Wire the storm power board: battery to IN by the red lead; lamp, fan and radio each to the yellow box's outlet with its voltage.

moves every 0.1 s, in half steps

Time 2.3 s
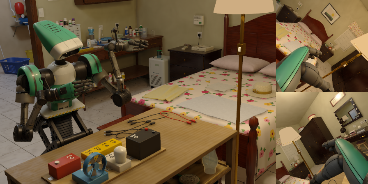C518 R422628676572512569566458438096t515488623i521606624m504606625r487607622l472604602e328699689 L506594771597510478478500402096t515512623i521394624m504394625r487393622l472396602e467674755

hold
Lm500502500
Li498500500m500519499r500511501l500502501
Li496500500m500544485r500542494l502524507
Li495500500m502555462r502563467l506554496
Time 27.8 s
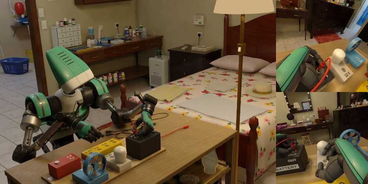C518 R449678619577563509533473409012t517528606i518566608m506543574r490540566l479539560e341711647 L487678623434565463450499587002t518465606i519442608m506455563r490457555l478458550e466693721

hold
L507508505
L507510505e509510509
L508512506e511510512
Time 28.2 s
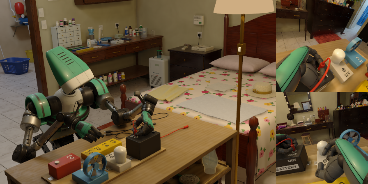C518 R449678619577563509533473409012t517528606i518566608m506543574r490540566l479539560e341711647 L487678623434565462450500587002t518465606i519442608m506455563r490457555l478458550e466693721

L508516506e511512512
L508518506e509512511
L507520505502498501500e507514510
hold
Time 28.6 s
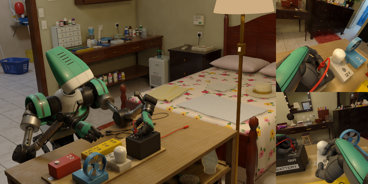C518 R449678619577563509533473409012t517528606i518566608m506543574r490540566l479539560e341711647 L487679623435565462450500587002t518465606i519442608m506455563r490457555l478458550e468694723

hold
hold
hold
hold
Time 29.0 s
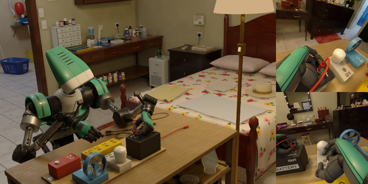C518 R449678619577563509533473409012t517528606i518566608m506543574r490540566l479539560e341711647 L487679623435566462450501587002t518465606i519442608m506455563r490457555l478458550e469694723

L509520504
L509524504e507512510
hold
hold
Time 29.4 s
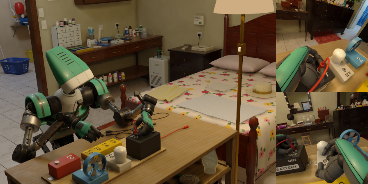C518 R449678620577563509533473409012t517528606i518566608m506543574r490540566l479539560e341711647 L487679623435566462450501587002t518465606i519442608m506455563r490457555l478458550e470694724

hold
hold
hold
hold
hold
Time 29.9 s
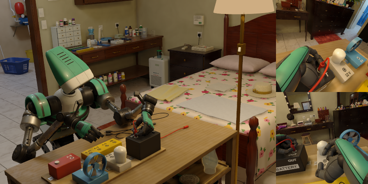C518 R449678620577563509533473409012t517528606i518566608m506543574r490540566l479539560e341711647 L487679623435566462450501587002t518465606i519442608m506455563r490457555l478458550e470694724

L508520503
L506514502e507506507
L504510501e510502510
L504508501e509500509
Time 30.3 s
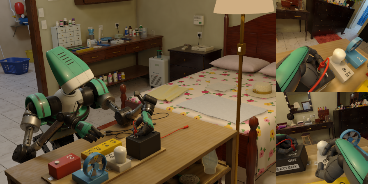C518 R449678619577563509533473409012t517528606i518566608m506543574r490540566l479539560e341711647 L487679623435566462450500586002t518465606i519442608m506455563r490457555l478458550e471694724

L503506502
hold
L503508502500500503500
hold
L503508502502500501500t502483490i503519488
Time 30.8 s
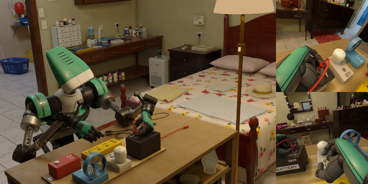C518 R449678620577563509533473409012t517528606i518566608m506543574r490540566l479539560e341711647 L487679623435566462450500587002t517465606i519442609m506455563r490457555l478458550e471693725

L503506502506500495500t502485492i503516490e509496504
L503506502509500487500t501487493i502515491e517486507
L503506502512498484500t501489494i502513492e520480509
L505504503512498484500t501490495i502512493
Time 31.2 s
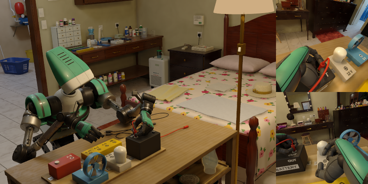C518 R449678619577563509533473409012t517528606i518566608m506543574r490540566l479539560e341711647 L487679623440572466450499586002t518465606i521442609m506455563r490457555l478458550e474690726

L503504502511500481500e512478504
L503504500511500481500t501491496i499511494
L503506502513500482500i502511494
L503506502513500482500
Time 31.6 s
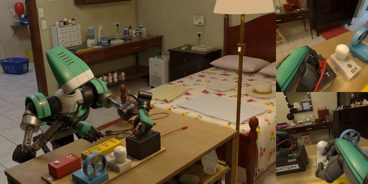C518 R449678619577563509533473409012t517528606i518566608m506543574r490540566l479539560e341711647 L487679623449581471450499586002t518465606i518441609m506455563r490457555l478458550e475686725

Lt501492496
L503506502503498495500
hold
hold
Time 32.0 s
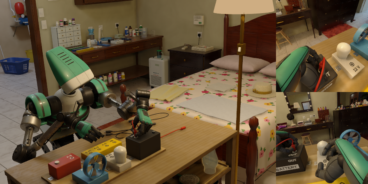C518 R449678619577563509533473409012t517528606i518566608m506543574r490540566l479539560e341711647 L488679623455585474449499586003t518465606i518441609m506455563r490457555l478458550e475684725

Li502510495
hold
Lt500492497
hold
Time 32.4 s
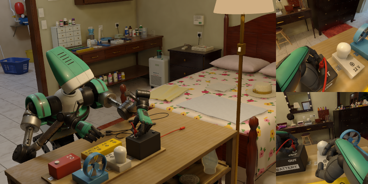C518 R449678619577563509533473409012t517528606i518566608m506543574r490540566l479539560e341711647 L488679623455585474449499586002t518465606i518441609m506455563r490457555l478458550e475684725

L503504502
hold
hold
L504508505
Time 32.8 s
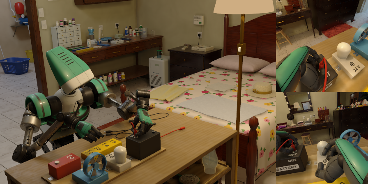C518 R449678619577563509533473409012t517528606i518566608m506543574r490540566l479539560e341711647 L488679623455585474449499586003t518465606i518441609m506455563r490457555l478458550e475684725

L505512506
L505516506
L502516504
hold
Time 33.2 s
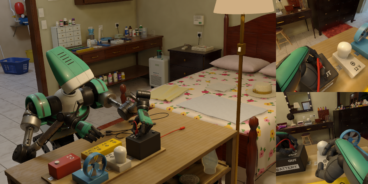C518 R449678619577563509533473409012t517528606i518566608m506543574r490540566l479539560e341711647 L488680623455585474449500586002t518465606i518441609m506455563r490457555l478458550e475685726

hold
hold
L503508502
hold
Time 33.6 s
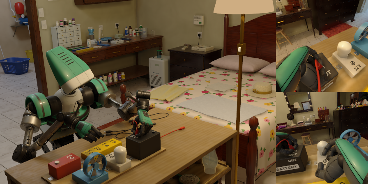C518 R449678619577563509533473409012t517528606i518566608m506543574r490540566l479539560e341711647 L488681624455585474449500586001t518465606i519443608m506455563r490457555l478458550e475686726

L502508501505500496500
L498508499507500493500
L497508498509500491500
L497508498510500493500
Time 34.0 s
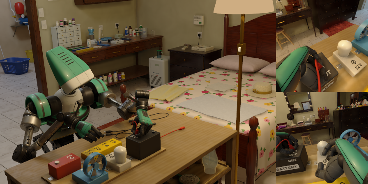C518 R449678620577563509533473409012t517528606i518566608m506543574r490540566l479539560e341711647 L488681624458587476449499586001t518464606i519443607m506455563r490457555l478458550e475684725

L497506498511500491500
L495506497509500491500
L497506498506500495500
hold
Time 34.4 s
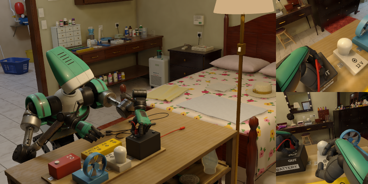C518 R449678619577563509533473409012t517528606i518566608m506543574r490540566l479539560e341711647 L487681623463591482449496586000t518464606i519445607m506455563r490457555l478458550e474680723

L502504501501500498500
hold
hold
L502502501l500500501
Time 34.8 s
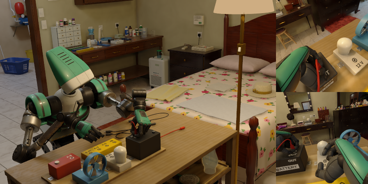C518 R449678619577563509533473409012t517528606i518566608m506543574r490540566l479539560e341711647 L487681623464591482449496586000t518464606i519445607m506455563r490457555l478458550e474680723

L500500500t500496498i500503498m500500502r500501502
Lt500501500i500497500m500502507r500502507l501501503
Lt499505502i499493501m500501507l501503507
Lt499505502i499493501m500501509r500502508l500502504
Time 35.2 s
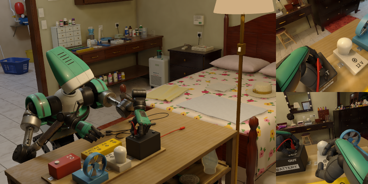C518 R449678619577563509533473409012t517528606i518566608m506543574r490540566l479539560e341711647 L487682623464592483449496586004t518467607i518440608m506456569r490459562l479460555e473680723

L502500501t499504501m500500507l500501502
L503496502t500501499m500501504l500500502
L505492506i500501500m500500501
L505486506
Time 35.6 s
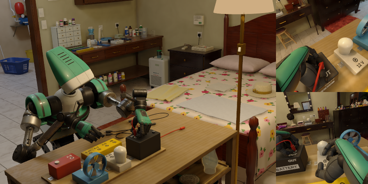C518 R449678619577563509533473409012t517528606i518566608m506543574r490540566l479539560e341711647 L488681624464591482449496586007t517469606i518437608m506457574r490460566l478461558e474680723

L505484503l501500502
L503490502
hold
hold
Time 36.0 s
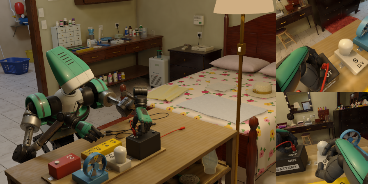C518 R449678619577563509533473409012t517528606i518566608m506543574r490540566l479539560e341711647 L489679624464591482449496586007t517469606i518438608m506457574r490460566l479461559e474678723

hold
hold
hold
hold
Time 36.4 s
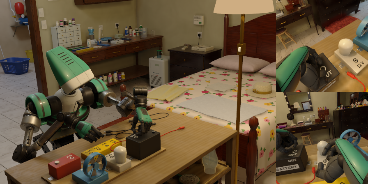C518 R449678619577563509533473409012t517528606i518566608m506543574r490540566l479539560e341711647 L489679624464591482449496586007t517469606i518438608m506457574r490460566l479461559e474679723

hold
hold
L499486502
L499470502
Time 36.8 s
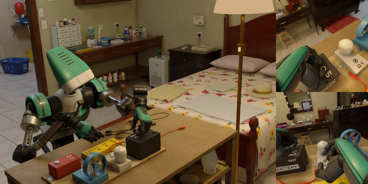C518 R449678619577563509533473409012t517528606i518566608m506543574r490540566l479539560e341711647 L489677624464591482449496586007t517469606i518438608m506457574r490460566l479461559e474678723

L498456499
L498452499
L497450500
L499454502
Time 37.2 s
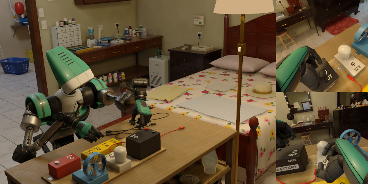C518 R449678619577563509533473409012t517528606i518566608m506543574r490540566l479539560e341711647 L489669624463591482449496586007t517469606i518438608m506457574r490460566l479461559e472670722

L500472500
L500490500
hold
hold
R499496502 L499498502
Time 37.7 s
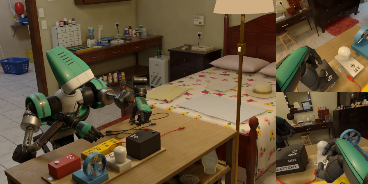C518 R449678619577563509533473409012t517528606i518566608m506543574r490540566l479539560e341711647 L489665624464591482449496586007t517469606i518438608m506457574r490460566l479461559e471666721

R498486503498500499500e488478496 L499486502e494486501
R498470503e473448493 L498470503e486466502
R497452505e468424497 L497450505498500499500e478442507
R495444504498500499500e470416501 L495442507e471426509
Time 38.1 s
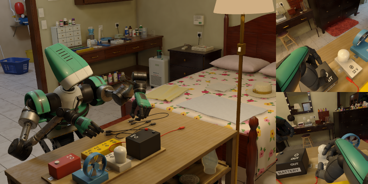C518 R449671620577563508533472410012t517528606i518566608m506543574r490540566l479539560e337702646 L489658625464591482449497586007t517469606i518438608m506457574r490460566l479461559e469660722

R496442502e475416504 L498440503498500499500e467414509
R500448500e481424506 L498448499e466410510
R501458498e485434511 L500458497e468412511
R500460500e485436511 L496448502500500497500e468408514
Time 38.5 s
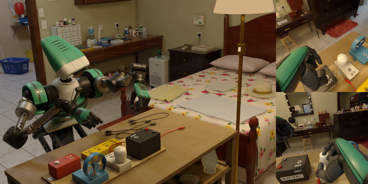C518 R449661620577563508533472410012t517528606i518566608m506543574r490540566l479539560e333685647 L488648625464591481449497586007t517469606i518438608m506457574r490460566l479461559e462641724

R500462500e486440512 L493434510498500496500e472416515
R499456502e489438512 L487410515495500494500e477420518
R500460500e489440512 L486406517493500495500e482426519
R500460500e490440510 L487402518493500495500e482424519
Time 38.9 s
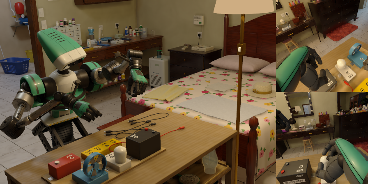C518 R449651620577563508533472410012t517528606i518566608m506543574r490540566l479539560e331672649 L486628628467592478449502586007t517469606i518438608m506457574r490460566l479461559e457623728

R500466500e492444511 L488414516495500497500e485434518
R501462498e492442511 L486410517493500495500e483430520
R501464498e493440510 L486410517495500494500e483430520
R501470498502500501500e492444511 L488422516e487442515
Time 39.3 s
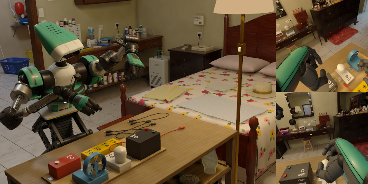C518 R449644620577563509533472410012t517528606i518566608m506543574r490540566l479539560e329660652 L483610631470592474450508586007t517469606i518438608m506457574r490460566l479461559e453608732

R501484498e493454510 L492450511497498498500e496466509
R501498498e494476505
hold
hold
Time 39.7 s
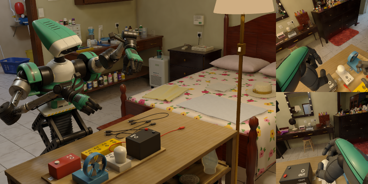C518 R449644620577563509533473409012t517528606i518566608m506543574r490540566l479539560e328654653 L482607632471592473449509586007t517469606i518438608m506457574r490460566l479461559e453605733

L500494500
hold
R495496504 L500494507t500503500i500497499
R483508510493496503500 L515506518505502493500
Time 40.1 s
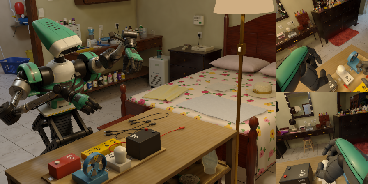C518 R449643620577563509533473410012t517528606i518566608m506543574r490540566l479539560e328654653 L482606632471592473449509586008t517469606i518437608m506457574r490460566l479461559e453605733

R468524517487494505500 L531520529509502487500
R455546522482492505500 L543538540511502481500e551562514
R445562525479490505500 L549550549511502478500e559578520
R443578528478488507500 L554562555513502478500
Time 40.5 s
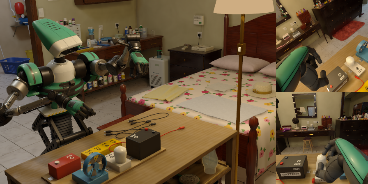C518 R440652624574567505539464415012t517528606i518566608m506543574r490540566l479539560e315656655 L491614640483597480451509587011t517472606i518435607m506457574r490460566l479461559e463617735

R442586530478488507500 L556566559515502476500
R442592530478488507500 L558570560516502474500
R444590527479490505500 L559572559516502474500
R451584524484490506500 L560572557515502476500
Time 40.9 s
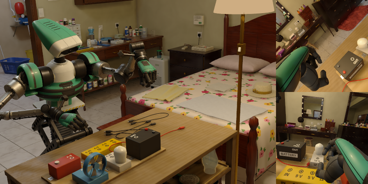C518 R427673630571571500548452426012t517528606i518566608m506543574r490540566l479539560e299657662 L505630654502600492454508588011t517472606i518435607m506457574r490460566l479461559e472633743

R462576520487492505500e461518531 L558574556515502476500
R474562513489494505500e478532531 L556572556515502476500
R484548508493496503500e488538531 L557574558515502476500
R492524504 L556574556515502476500
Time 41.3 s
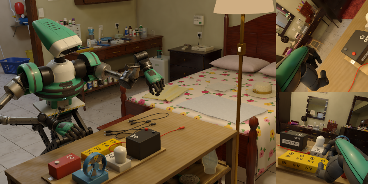C518 R422685633569572498552448432012t517528606i518566608m506543574r490540566l479539560e294662668 L518646666520598502457507590011t517472606i518435607m506457574r490460566l479461559e478645753

R496510502 L556576556515502476500
L557576555515502476500
L557578555513500478500
L557578555513500478500
